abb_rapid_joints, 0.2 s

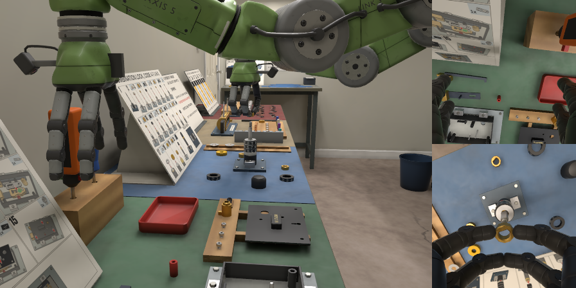R joints -9 -22 68 72 105 165 14, 446 -142 144, 0 -1 -100, -17 98 -1, 17, tips 19 -16 131, 18 17 130, -18 5 130, -18 -7 131. L joints 42 -36 93 58 115 154 -164, 344 435 178, 0 0 -100, 54 -84 0, 126, tips 18 74 147, 18 -74 147, -18 -74 147, -18 74 147. Torso joints 793. Base. Camera -80 744 306, 56 -80 -23, -82 -58 -1
T_ROB_R: MoveAbsJ [-8.8,-22.1,68.3,72.0,104.8,164.6,13.7], vmax, fine, tool0;
T_ROB_R: g_MoveTo 16.9;
T_ROB_R: Set_thumb [18.8,-15.6,130.6];
T_ROB_R: Set_index [18.4,17.3,130.1];
T_ROB_R: Set_middle [-18.4,5.4,130.5];
T_ROB_R: Set_ring [-18.4,-6.5,130.6];
T_ROB_L: MoveAbsJ [42.1,-35.9,93.4,57.6,114.7,154.1,-164.4], vmax, fine, tool0;
T_ROB_L: g_MoveTo 126.1;
T_ROB_L: Set_thumb [18.4,74.0,146.6];
T_ROB_L: Set_index [18.4,-74.1,146.5];
T_ROB_L: Set_middle [-18.4,-74.1,146.5];
T_ROB_L: Set_ring [-18.4,74.1,146.5];
Set_torso [793.1];
Set_base [0.0,0.0,0.0];

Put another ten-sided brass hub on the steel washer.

T_ROB_R: MoveAbsJ [-8.4,-22.2,65.0,75.1,109.3,160.0,18.2], vmax, fine, tool0;
T_ROB_R: g_MoveTo 2.3;
T_ROB_R: Set_thumb [18.8,-12.1,128.8];
T_ROB_R: Set_index [18.4,11.6,127.6];
T_ROB_R: Set_middle [-18.4,0.2,127.7];
T_ROB_R: Set_ring [-18.4,-1.6,128.3];
T_ROB_L: MoveAbsJ [42.1,-35.9,93.6,57.5,114.6,154.2,-164.5], vmax, fine, tool0;
Set_base [-0.1,-0.1,0.0];
